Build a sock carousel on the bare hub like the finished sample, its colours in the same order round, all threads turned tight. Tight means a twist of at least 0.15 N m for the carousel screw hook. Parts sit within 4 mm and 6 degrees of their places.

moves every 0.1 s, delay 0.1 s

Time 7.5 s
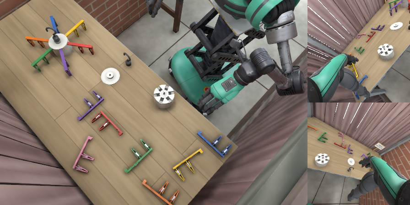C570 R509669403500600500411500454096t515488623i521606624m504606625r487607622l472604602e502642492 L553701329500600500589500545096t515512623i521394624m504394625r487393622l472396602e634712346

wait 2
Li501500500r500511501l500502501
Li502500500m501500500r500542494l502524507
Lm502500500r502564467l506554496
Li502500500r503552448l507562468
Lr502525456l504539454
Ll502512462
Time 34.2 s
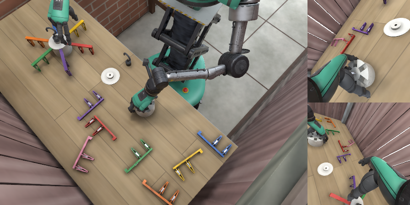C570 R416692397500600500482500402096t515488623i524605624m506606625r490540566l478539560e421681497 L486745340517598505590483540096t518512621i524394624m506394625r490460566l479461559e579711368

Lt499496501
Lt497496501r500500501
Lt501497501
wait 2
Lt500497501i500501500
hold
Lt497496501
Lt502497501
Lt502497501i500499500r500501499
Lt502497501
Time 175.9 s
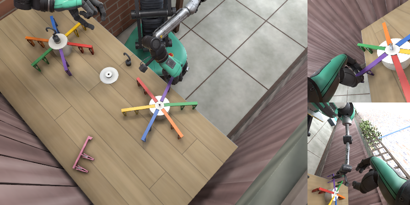C570 R449664383555578471580460545034t515523624i524572625m506572625r490540566l479539560e388669456 L516740365501600497413502549010t516466625i521441626m503442625r491460566l479461560e549683443

Lm499499500
Lt500501500i500498500m499498500
Lt500502500i500498500m499498500
Lt500505500i500494500m500495500
Lt500509500i501491500m501491500
Li502492500m502492500
Lm503494500
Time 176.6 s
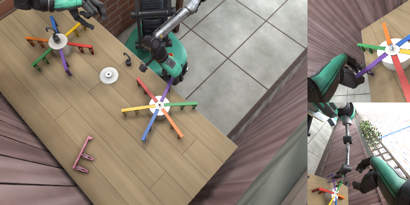C570 R449664383555578471580460545034t515523624i524572625m506572625r490540566l479539560e388669456 L516740365501600497413502549022t516472625i521434626m503435625r491460566l479461560e549683443

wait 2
Li501500500
hold
L500498500
L500487500
L500474500
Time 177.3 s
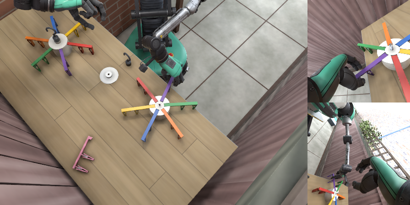C570 R449664383555578471580460545034t515523624i524572625m506572625r490540566l479539560e388669456 L516740365501600497413502549033t515477625i524429626m506429625r491460566l479461560e549683443

L500464500
L500460501e505481495
L500454501e504478494
L500453501e503477495
L500468500e501485497
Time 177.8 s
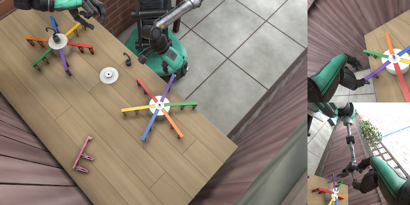C570 R449664383555578471580460545034t515523624i524572625m506572625r490540566l479539560e388669456 L516721365501600497413503549033t515477625i524429626m506429625r491460566l479461560e552675441

L500487500
hold
hold
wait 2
B501500499
B506501494
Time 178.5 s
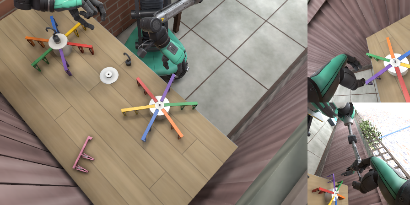C570 R449664383555578471580460545034t515523624i524572625m506572625r490540566l479539560e388669456 L516714365501600497413502549033t515477625i524429626m506429625r491460566l479461560e553671440

B512502487
B518503479
L501502497501500500500 B524504473
B530505467
B533505463
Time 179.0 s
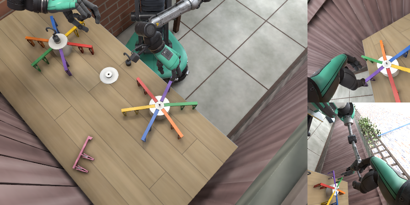C570 R443664379554578468582460541034t515523624i524572625m506572625r490540566l479539560e386669455 L509713357501600497416502554033t515477625i524429626m506429625r491460566l479461560e550671430

B536505460
L499499500 B538505458
B539505456
B538505457
B536506459
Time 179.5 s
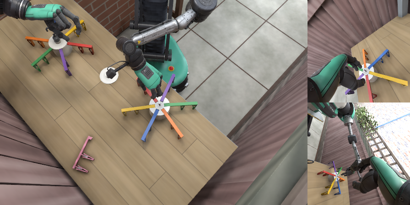C570 R427664370548578460587460529034t515523624i524572625m506572625r490540566l479539560e382669453 L489713338501600497425502566033t515477625i524429626m506429625r491460566l479461560e540671405

B533505463
B530505467
B525504472
B519503478
B513502486
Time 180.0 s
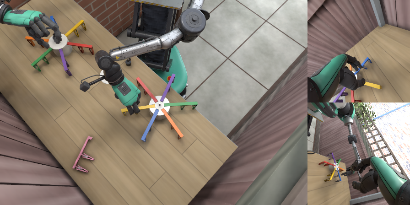C570 R412664363543578455590460517034t515523624i524572625m506572625r490540566l479539560e378669452 L470714324500600497434502575033t515477625i524429626m506429625r491460566l479461560e529671384

hold
hold
hold
hold
hold
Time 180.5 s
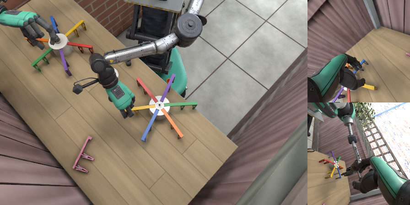C570 R409664362542578453591460515034t515523624i524572625m506572625r490540566l479539560e377669451 L466713322500600497435502576033t515477625i524429626m506429625r491460566l479461560e526671380

hold
hold
hold
hold
R510518505506511500500t500495500i500504500m500504500
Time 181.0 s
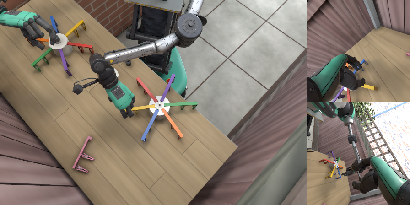C570 R409664362542578454591460515034t515523624i524572625m506572625r490540566l479539560e377669451 L466714322500600497435502576033t515477625i524429626m506429625r491460566l479461560e526671380

R519538510511522500500
R524548514514527499500
R524547515514528499500
R525548514514528499500
R525548513514528499500
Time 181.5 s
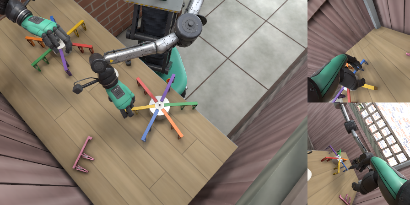C570 R417681367526586457589461476042t515518624i524575625m506576625r490540566l479539560e372672470 L466713322500600497435502576033t515477625i524429626m506429625r491460566l479461560e526671380

R524548512514528499500
R523548512514528499500
R524548513514527499500
R524548513514527499500
R524548512514528499500
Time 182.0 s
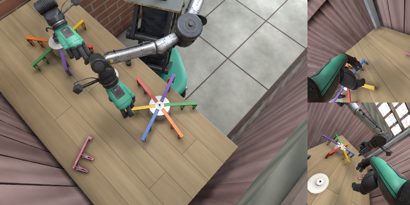C570 R428707374508596472564473428043t515518624i524575625m506576625r490540566l479539560e372669480 L466713322500600497435502576033t515477625i524429626m506429625r491460566l479461560e526671380

R523547511514528500500e504520479
R522547510514528500500
R521546509513527500500
R516547508510521500500
R510543505506513500500
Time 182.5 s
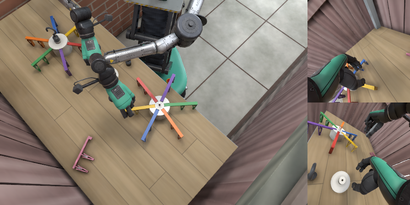C570 R439732380501600495521495402043t515518624i524576625m506576625r490540566l479539560e375681469 L466713322500600497435502576033t515477625i524429626m506429625r491460566l479461560e526671380

R505528503503506500500
hold
hold
R500500501
hold
R500500500t500497501i499505501m499496498
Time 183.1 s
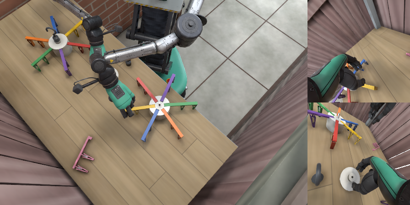C570 R442744382500600500509500400043t515518624i524576625m506576625r490540566l479539560e377688466 L466713322500600497435502576033t515477625i524429626m506429625r491460566l479461560e526671380

Rt500488502i497515502m499483488
Rt500478501i495522501m499470468
Rt500475498i494520498m500474458
Rt500481497i494515496m501485466
Rm501499482
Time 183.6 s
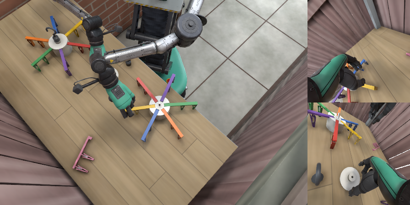C570 R442744382500600500509500400062t515494625i518599626m505545588r490540566l479539560e377688466 L466713322500600497435502576033t515477625i524429626m506429625r491460566l479461560e526671380

Rm501499492
Rm500500496
Rt500502501i500499500
R500502500t500508501i500493500
R500505500t500511501i500490500
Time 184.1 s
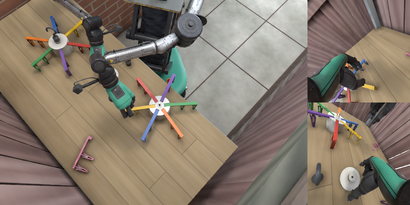C570 R442744382500600500509500400068t515489623i515598626m506544575r490540566l479539560e377688466 L466713322500600497435502576033t515477625i524429626m506429625r491460566l479461560e526671380

R500506499t500514501i500493499
R500506499i500492491
R500505499i500489484
R500506500t500501497i501489483
R499506500t500504493i500495491
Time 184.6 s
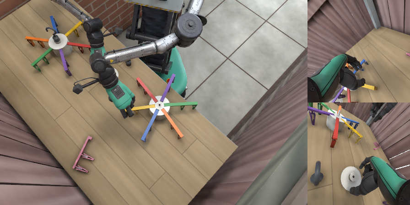C570 R442747382500600500510500400043t515504625i515581614m506544575r490540566l479539560e378689466 L466713322500600497435502576033t515477625i524429626m506429625r491460566l479461560e526671380

R499506499t501510486i501497496
R499505499t501511484
R500505499t501508490i500500499
R500506500t499503501i500495499m500500498r500500499l500500499
R500506500t499498500i500499500m500500499r500501500l500500499
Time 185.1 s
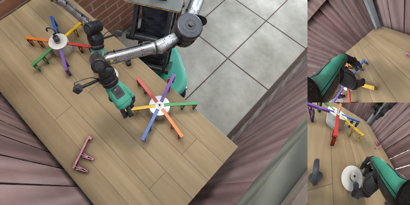C570 R442750381500600500510500400029t516516609i516577607m506544575r490540566l479539560e378690466 L466713322500600497435502576033t515477625i524429626m506429625r491460566l479461560e526671380

R500506499t499499499r500501500l501500500
R500506499t501507495i501495498m500500499r500500499l500500499
R500506500t501500497i500501500m500500501r500499500l500500501
R500506500t500499500i500500501
R500509500t500498499i499504501m500500501r500500501
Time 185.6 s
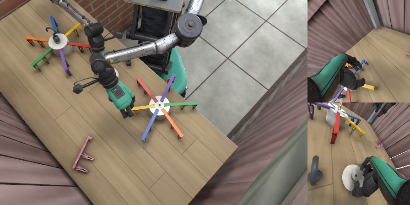C570 R441753381500600500510500400025t516518607i517573607m506544574r490540565l479539559e379692466 L466713322500600497435502576033t515477625i524429626m506429625r491460566l479461560e526671380

R500513500
R500512500
R500509500
hold
R500502500
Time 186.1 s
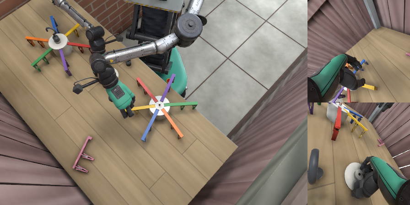C570 R441758381500600500510500400027t516518606i516576607m506544574r490540566l479539560e380694466 L466713322500600497435502576033t515477625i524429626m506429625r491460566l479461560e526671380

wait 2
Rt501505500i501495500
Rt501511500i501489500
Rt500503500i500497500l500500499
R500500500t501508498i501493498m500500497r500500497l501500497
Rt501511496i502489495
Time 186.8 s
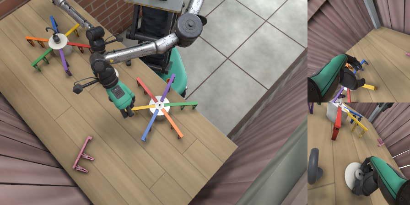C570 R441759381500600500510500400017t516525606i517569607m506544574r490540566l478539560e380694466 L466713322500600497435502576033t515477625i524429626m506429625r491460566l479461560e526671380

Rt501513496i502488495m500500497r500500497
Rt501510497i502490496m500500497r500500497l501500497
Rt501505499i501494499m500500497r500500497
Rm500500497r500500497
Ri501494498m500500497r500500497l500500498
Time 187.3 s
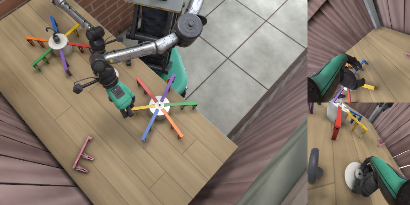C570 R441759381500600500510500400015t517526606i517568607m506544569r490540561l479539555e380694466 L466713322500600497435502576033t515477625i524429626m506429625r491460566l479461560e526671380

Rt500507498i501492498m500500497l500500498
R500492500m500500497r500501497l500500498 L512497497
R501476500e496489498 L532491491
R509464494500495501500i501493497m500501497l500501499e496487490 L549486486
R523460484500486501500 L555485485
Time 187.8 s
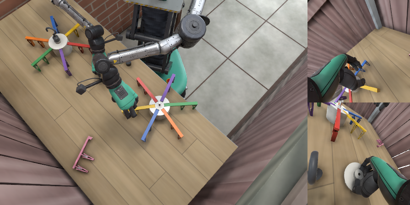C570 R441755381500600500510500400015t517526606i517567608m506544565r491541558l479539553e379692466 L471712320500600497435502576033t515477625i524429626m506429625r491460566l479461560e532671378

R536463475500477500500i501494498r499501499l500501499 L555486486
R542465468500472500500t500507498l500501499 L554486485
R545468466500470500500r499501499 L553486485e543493500
R547469465500471500500t501508497i502492497r500502499l500501499 L553486486
R549472465499480499500t501510496 L554485486
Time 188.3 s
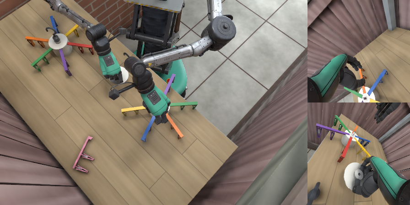C570 R459736368499600500547501412015t517526607i517567608m506545563r490542556l478541551e385689447 L499705312500600497436502576033t515477625i524429626m506429625r491460566l479461560e556670376

R550476464499495499500t501511496i501490496 L554485486
R550483463500511500500t501512495i501489495e544496455 L542488489
R550489463500523500500t502513495i502488495e551495458 L521493495
R550492463500531499500t501513495e558496462 L505498499
R549492463499534499500e565494466
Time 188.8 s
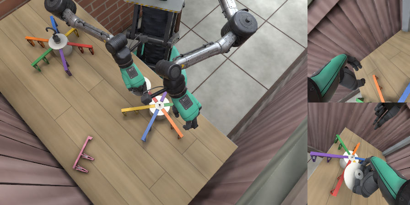C570 R484726349499600501549501413015t517526607i517567608m506545563r490543556l478541551e406687422 L521698306500600497435502576033t515477625i524429626m506429625r491460566l479461560e571668378

R541500469499529500500
R527515480499519500500
R512521490499511500500
R503513496
hold
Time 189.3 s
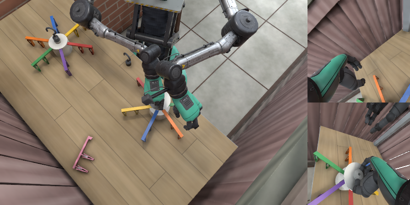C570 R502729336500600502511502401015t516526607i518567608m506545563r490543556l478541551e431687412 L521699306500600497435502576033t515477625i524429626m506429625r491460566l479461560e571667378

Rt501508497i501492497
Rt501505498i500495498
hold
L500500500
R499500501
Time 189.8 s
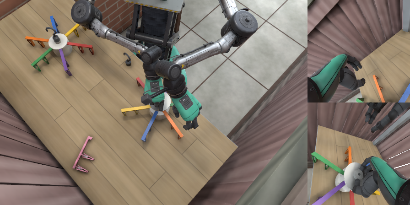C570 R502729335500600500509500400015t517526607i517567608m506545563r490543556l478541551e431687412 L521698306500600497435502576033t515477625i524429626m506429625r491460566l479461560e571667378

L499500500
hold
L500500500
hold
R500501500
R501507500501500499500
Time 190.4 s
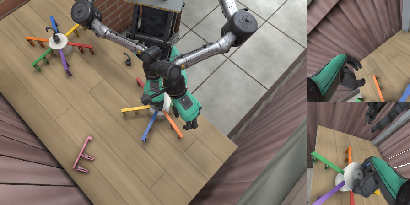C570 R502730335500600500509500400015t517526607i517567608m506545563r490543556l478541551e431687412 L521699306500600497435502576033t515477625i524429626m506429625r491460566l479461560e571667378

R501513501502500499500
R500512500502500499500
R498509498
R498508498
R499510499
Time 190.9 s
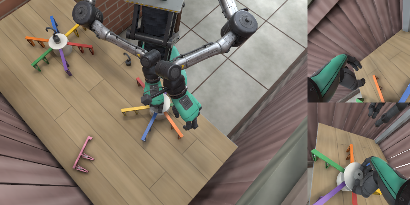C570 R502735335501600503509503400015t517526607i517567608m506545563r490543556l478541551e432689413 L521699306500600497435502576033t515477625i524429626m506429625r491460566l479461560e571667378

R499512500
R500512500
R500510500
R500507500
hold
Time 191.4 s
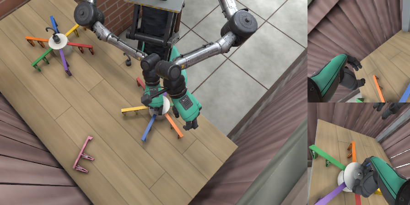C570 R502741335501600503509503400015t517526607i517567608m506545563r490543556l478541551e433691414 L521699306500600497435502576033t515477625i524429626m506429625r491460566l479461560e571667378

hold
R500500500
hold
Rt500504498i501496498 Lt500501500i500499500m500499500
Rt500502500i500499500 Lt500507500i500493500m500493500
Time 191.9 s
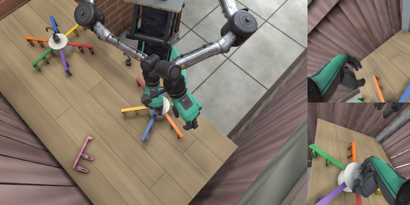C570 R502741335501600503509502400015t517526607i517567607m506545563r490543556l478541551e433692414 L521699306500600497435502576033t515477625i524429626m506429625r491460566l479461560e571667378

Rt500499500i500501500
Rt500498500i500501500
Rt500498500i500502500
Rt500497500i500502500
Rt499495500i499506500m500500502r500499501l500499501
Rt499495500i499507500m500499506r500499502
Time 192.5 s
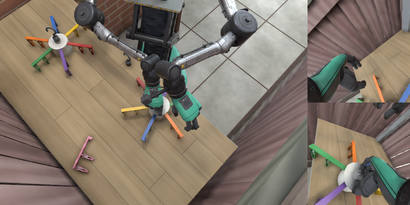C570 R502741335501600503509502400019t517523607i517570608m506545563r490543556l478541551e433692414 L521699306500600497435502576046t515484625i524422626m506422626r491460566l479461560e571667378

Ri499506500r500498506l500499504
Ri499504500m500500506r500499504l501499504
Rm500500506r500499507l501499506
hold
R500498501r500499504l500500504
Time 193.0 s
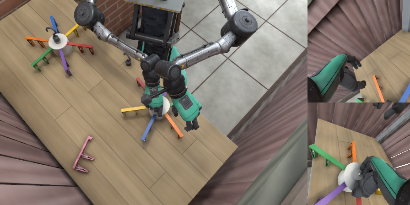C570 R502741335501600503509502400027t516519607i516577607m506544571r490541562l479540555e433692414 L521699306500600497435502576046t515484625i524422626m506422626r491460566l479461560e571667378

R500485501m500500501l500500502
R499470501i500499500e494487495
R491461503i500498500e487484495
R480463506e478487499
R463471510e464493507
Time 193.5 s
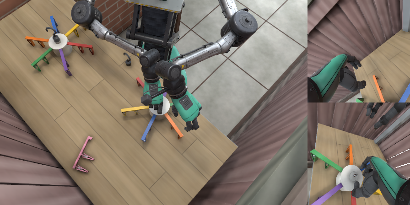C570 R500731335501600502509502400027t516518607i516577607m506544574r490540566l478539559e430688412 L521699306500600497435502576046t515484625i524422626m506422626r491460566l479461560e571668378

R448479514e453497515 L497499504500502500500
R440485517e448498522 L485496523500511500500
R439486518 L472492545500521500500
R439487519 L465490558500526499500e517499506
R439486519 L465490560501527499500e513498505
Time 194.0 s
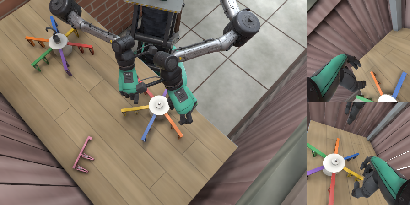C570 R475720342502600502509502400026t516518607i516576607m506544574r490540566l478539559e407686421 L515697315500600497448502585047t515484625i524422626m506422626r491460566l479461560e575668380

R439487518500500501500 L464490559502528500500e507498503
R439487516 L463490558502528500500e502499501
R439488517 L463491558501528499500e497499498
R439486517 L464494558501527499500e493500497
R439487518 L465501557502526500500e490503496
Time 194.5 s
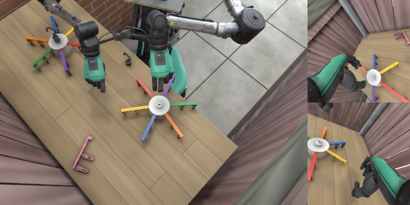C570 R444713351501600502509502400026t516518607i516576607m506544574r490540566l478539559e387682439 L497692345500600497494503600047t515484625i524422626m506422626r491460566l479461560e578668381

R444486516 L467510553502525500500
R465493510 L470524548501523500500
R487496503 L473532542501520500500
L476537540501519500500
R501500499 L477538539501519500500
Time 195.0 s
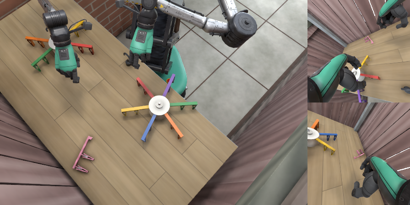C570 R422709358502600502509502400026t516518607i516576607m506544574r490540566l478539559e378677453 L481700372500600498535501593047t515484625i524422626m506422626r491460566l479461560e572672379

L476538539501518500500
L475538539501518500500e484517501
L475538539500518500500e483516501
L478535537500517500500e483516502
L486523524501511500500
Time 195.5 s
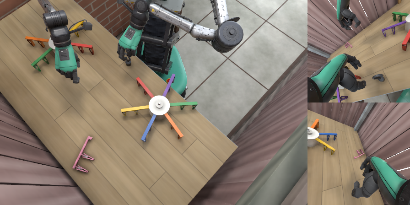C570 R422709358501600503509502400026t516518607i516576607m506544574r490540566l478539559e378677453 L468720392500600499564500577047t515484625i524422626m506422626r491460566l479461560e564682379

hold
hold
L501499499500500501500
hold
L500500500
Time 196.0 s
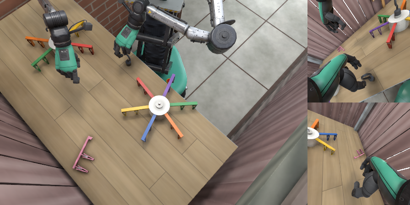C570 R422709358501600503509502400026t516518607i516576607m506544574r490540566l478539559e378677453 L465726398500600500571500570047t515484625i524422626m506422626r491460566l479461560e561685380

Li497500500m498500500r500503501l501502502
Lr499499506l500499505
Lr499499507l499499506
Lr498499507l499499506
Lr499498507l499499506
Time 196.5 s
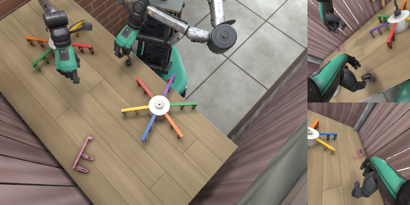C570 R422709358501600503509502400026t516518607i516576607m506544574r490540566l478539559e378677453 L465726398500600500571500570047t515484625i521422626m504422626r490460572l479461565e561685380

Lr499498507l499498506
Lr500497507l499498506
Lr500497507l499497506
Lr500496507l499497506
Lr500496507l500496506
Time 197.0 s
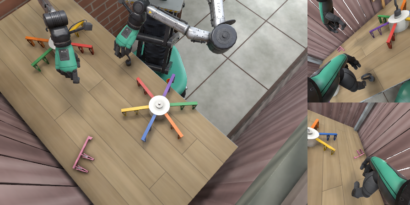C570 R422709358501600503509502400026t516518607i516576607m506544574r490540566l478539559e378677453 L465726398500600500571500570047t515484625i521422626m504422626r489457583l477458574e561685380

Lr500495507l500496505
Lr500495506l500496505
Lr500494506l499495505
L500502500r500494506l499495505
L500515500r500493506l500495505
